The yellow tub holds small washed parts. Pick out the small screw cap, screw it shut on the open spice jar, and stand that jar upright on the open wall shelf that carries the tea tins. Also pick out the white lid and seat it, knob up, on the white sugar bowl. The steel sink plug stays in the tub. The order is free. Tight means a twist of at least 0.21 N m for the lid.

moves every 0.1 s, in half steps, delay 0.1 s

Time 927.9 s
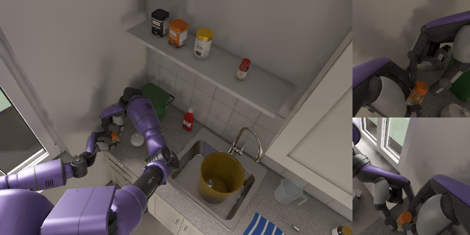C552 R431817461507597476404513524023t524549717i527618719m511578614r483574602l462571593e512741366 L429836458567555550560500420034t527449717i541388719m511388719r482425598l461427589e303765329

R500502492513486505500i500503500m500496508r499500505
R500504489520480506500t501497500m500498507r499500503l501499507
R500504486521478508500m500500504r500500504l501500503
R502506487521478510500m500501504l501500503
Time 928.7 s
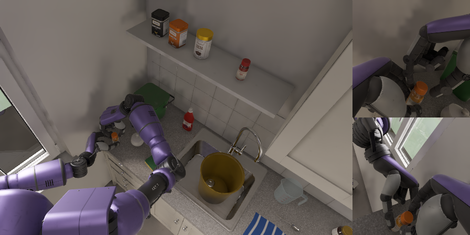C552 R430819459500600501400500501029t526543717i526622719m511574627r482572614l463568604e520746357 L429836458567555550560500420034t527449717i541388719m511388719r482425598l461427589e303765329

Rm500502502r500499501
Rt500508500i499492500
Rt500511500i500489500
Rt500511500i500488500
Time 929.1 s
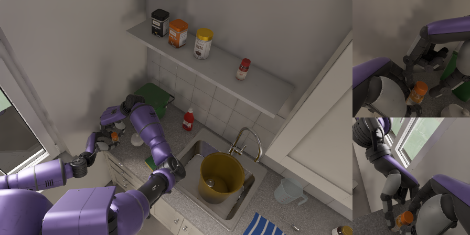C552 R430819459500600500400500501028t526544717i526621719m511576629r483571615l463568604e520746357 L429836458567555550560500420034t527449717i541388719m511388719r482425598l461427589e303765329

Rt500501500i500497500
Rt501506498i501493498m500500498r500500498l500500498
Rt502520494i503480493m500500495r500500495l501500495
Rt503533489i505469488m500499494r500500495
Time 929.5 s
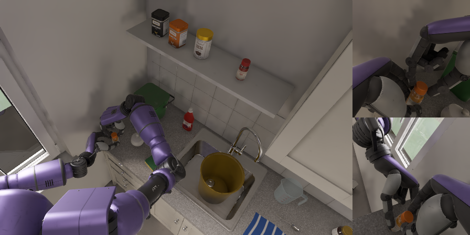C552 R430819459500600500400500501018t526551717i527612720m511576629r483570615l463568604e520746357 L429836458567555550560500420034t527449717i541388719m511388719r482425598l461427589e303765329

Ri505470489m500500494r500500495l502501496
Rt503533489i505468489m500500494r500501495l501501496
Rm500500494r500501495l501501496
Rm500500495r500501495l500501496
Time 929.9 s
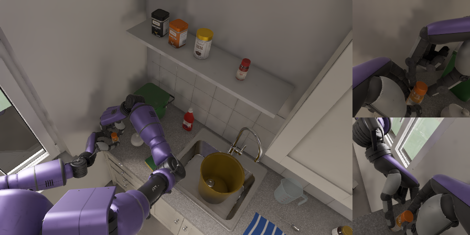C552 R430819459500600500400500501014t527553717i527610718m511576622r483571608l464569598e520746357 L429835458567555550560500420034t527449717i541389719m511388719r482425598l461427589e303765329

Rm500500495r500501495l500501496
Rm500500495r499501495l500501496
R500496497500508500500m500500495r499501495l500501496
R500496497500522500500m500501496r499502497l500501497
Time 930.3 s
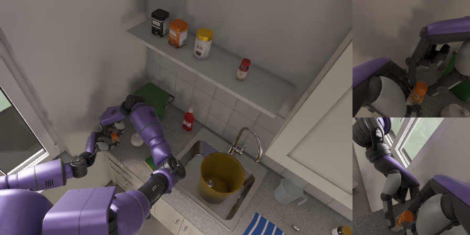C552 R430819459500600500400500501014t526553717i527611719m512576615r483571602l463571593e520746357 L429835458567555550560500420034t527449717i541389719m511388719r482425598l461427589e303765329

R502496496500536500500
R502496496501552501500m500502498r500503498l500502499
R500496497501560501500
R499496496503562500500
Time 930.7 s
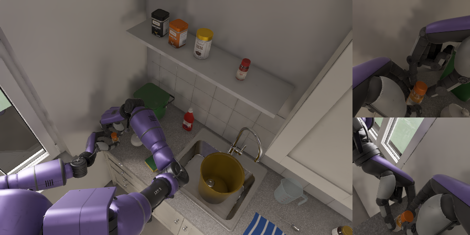C552 R431819459500600499406501533015t526553717i527611719m512578611r483574599l461573589e527750348 L429835458567555550560500420034t527449717i541389719m511388719r482425598l461427589e303765329

R499498496503562500500
R499496496503560500500
R499496496503560500500
R499498496501560499500
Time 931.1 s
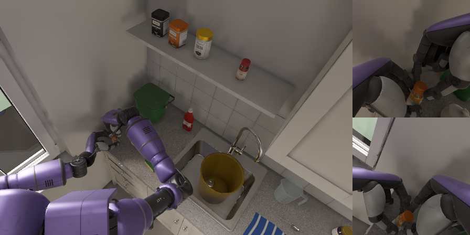C552 R431819459499600499428500569015t525553717i527611719m512579610r483575598l461574589e529755340 L429835458567555550560500420034t527449717i541388719m511388719r482425598l461427589e303765329

R496498496503560497500
R496496496502560496500
R496496496500560494500
R494498497499560496500
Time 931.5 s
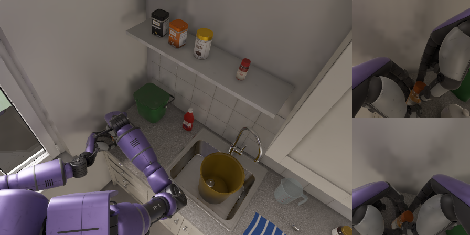C552 R431819459498600500467499594015t525553717i527610719m512579610r483575598l461574589e522765332 L429835458567555550560500420034t527449717i541388719m511388719r482425598l461427589e303765329

R494498497499560496500
R494496497499560493500t506533489r499501499
R494496497499560493500
R493496498497560494500
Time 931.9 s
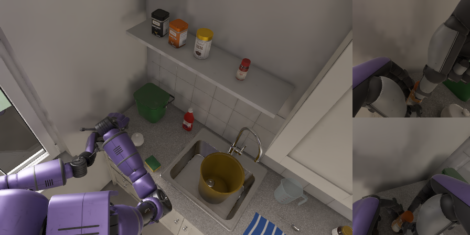C552 R431820459497600501514500599015t525553717i527610719m512579610r483575598l461574589e505774329 L429836458567555550560500420034t528449717i541388719m511388719r482425598l461427589e303765329

R493498498497554494500e396500544
R494496497497544494500
R496496498497528494500
R496496498
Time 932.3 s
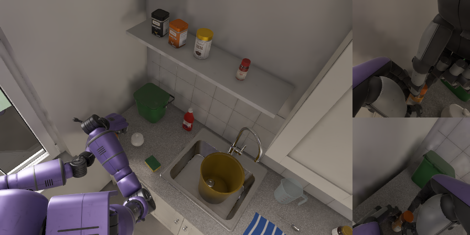C552 R430820459498600501555500584015t525553717i527611719m512579610r482575598l461574589e485777332 L429836458567555550560499420034t528449717i541388719m511388719r482425598l461427589e303765329

R497496497497502497500
hold
R497496497 Lt502467490m499512495
Rt503517496i502484496
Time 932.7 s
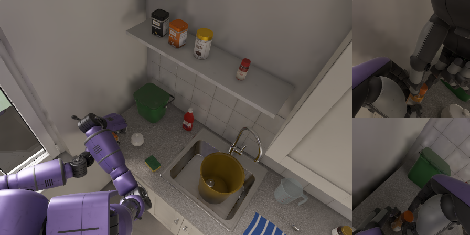C552 R431820459500600500557500582015t525553717i527611719m512579610r482575598l461574589e484777333 L429836458567555550560499420034t528449717i541388719m511388719r482425598l461427589e303765329

Rt499500500i500499500l500500501
Rt500498500i500501500l500500501
Rt500498500i500502500l501500500
Rt501497500i500503500l501500500
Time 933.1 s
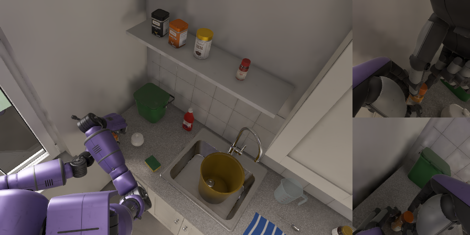C552 R430819459500600500557500582019t524551717i526612719m512579610r482575598l461574590e483777333 L429836458567555550560500420034t528449717i541388719m511388719r482425598l461427589e303765329

Ri500503500
hold
Rt501498500m500499503r500499503l501499503
Rt501498500i500501500m500498509r501494506l502495505
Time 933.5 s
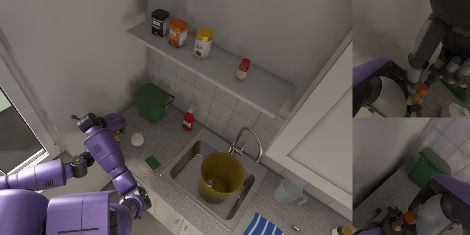C552 R430819459500600500557500582023t525548717i526616719m512579610r482575598l461574589e483777333 L429836458567555550560500420034t527449717i541388719m511388719r482425598l461427589e303765329

Rt501498500i500502500m499497512r501499508l500498505
R501498499500488500500t501495500i500505500m500496509r501499505l501497509
R501498499500468500500m499500510r500499504
R503498497500446500500m500502507r499501506l500500505
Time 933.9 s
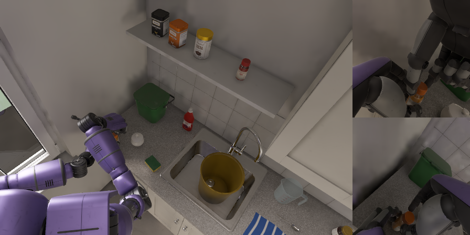C552 R430819459500600500554500584025t526545717i527619719m511575621r483573606l461570596e485777333 L429836458567555550560500420034t527449717i541388719m511388719r482425598l461427589e303765329

R503498497501424501500m499502506r499501506l501500503e605474505
R503498497501412504500r499501505l501500503
R504496499501410507500r500499503
R504494499500414508500r500499502l501499502
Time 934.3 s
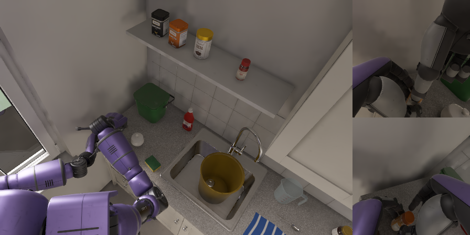C552 R430820459503600499504501600030t526542717i527622719m511576629r482572612l462569603e506772332 L429836458567555550560500420034t527449717i541388719m511388719r482425598l461427589e303765329

R504492499500422508500r500499502
R501492499501428510500r500499502
R501494499501434510500 Lt502467490i498520493
R503494500500438508500
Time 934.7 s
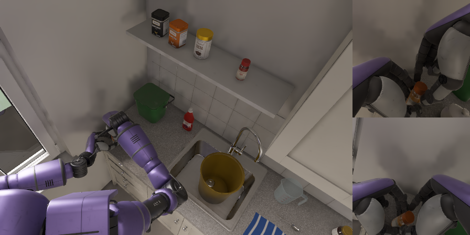C552 R430820459504600499444503583031t526542717i527622719m511576629r482571615l463568605e525760338 L429836458567555550560500420034t527449717i541388719m511388719r482425598l461427589e303765329

R501494499500440508500e504448560
R501496499498440507500t500500501
R503496500500440506500
R500496500498442504500i499500501
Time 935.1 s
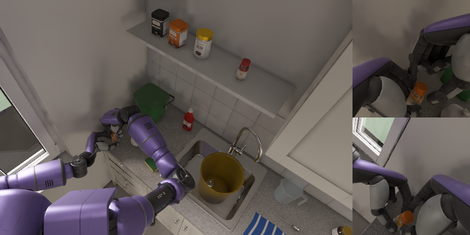C552 R431820459502600500409501541030t526542718i527621719m511576629r483571615l463568605e530747349 L429836458567555550560500420034t526449717i542389719m511388719r482425598l461427589e303765328

R499494499498448504500i499500501
R496494498499460501500
R499496499497480500500
Ri501499500
